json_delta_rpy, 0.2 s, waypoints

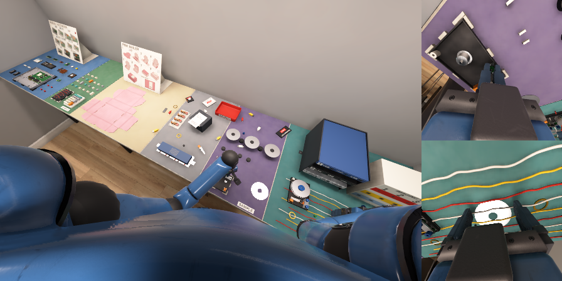R 224 -646 25, 0 0 -100, -38 -93 0, 94. L 368 -39 31, 1 0 -100, 42 -91 0, 10. Base. Camera 98 9 821, 52 7 -85, 14 -99 0

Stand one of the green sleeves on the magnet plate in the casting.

{"right": {"position": {"x": 0.0, "y": -0.2, "z": -0.1}}, "left": {"position": {"x": 0.0, "y": 0.0, "z": -6.0}, "grip": 0.22}, "base": {"forward": 0.6, "left": 0.1, "turn_left": 0.0}}
